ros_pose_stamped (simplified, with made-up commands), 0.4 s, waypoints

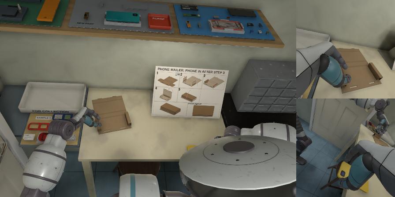R 432 -148 18, 0 0 -100, -3 100 0, 53, tips 21 21 153, 30 94 155, 6 95 155. L 632 371 64, 18 -68 -71, -96 -27 2, 9, tips 22 -37 153, 24 -79 155, 9 -54 93. Base. Camera -101 236 1122, 65 -10 -75, -2 -99 11
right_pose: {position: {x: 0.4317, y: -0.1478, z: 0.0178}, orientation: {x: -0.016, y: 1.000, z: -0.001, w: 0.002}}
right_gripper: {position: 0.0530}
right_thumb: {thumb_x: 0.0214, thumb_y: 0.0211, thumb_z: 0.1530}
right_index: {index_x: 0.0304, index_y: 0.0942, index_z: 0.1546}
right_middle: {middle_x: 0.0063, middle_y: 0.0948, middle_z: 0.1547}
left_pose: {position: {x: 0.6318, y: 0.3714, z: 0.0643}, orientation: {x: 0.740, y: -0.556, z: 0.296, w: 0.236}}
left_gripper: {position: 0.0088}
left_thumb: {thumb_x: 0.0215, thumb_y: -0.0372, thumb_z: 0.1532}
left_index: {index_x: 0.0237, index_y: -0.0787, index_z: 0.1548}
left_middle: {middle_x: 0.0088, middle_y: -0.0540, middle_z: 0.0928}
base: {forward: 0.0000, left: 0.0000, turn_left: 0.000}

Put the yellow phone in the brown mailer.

right_pose: {position: {x: 0.4970, y: -0.1272, z: 0.0542}, orientation: {x: 0.106, y: 0.994, z: 0.000, w: 0.000}}
right_gripper: {position: 0.0380}
right_thumb: {thumb_x: 0.0236, thumb_y: 0.0507, thumb_z: 0.1467}
right_index: {index_x: 0.0299, index_y: 0.0753, index_z: 0.1512}
right_middle: {middle_x: 0.0057, middle_y: 0.0836, middle_z: 0.1520}
left_pose: {position: {x: 0.6318, y: 0.3714, z: 0.0644}, orientation: {x: 0.740, y: -0.556, z: 0.296, w: 0.236}}
left_gripper: {position: 0.0087}
left_thumb: {thumb_x: 0.0217, thumb_y: -0.0372, thumb_z: 0.1531}
left_index: {index_x: 0.0237, index_y: -0.0789, index_z: 0.1548}
left_middle: {middle_x: 0.0088, middle_y: -0.0540, middle_z: 0.0932}
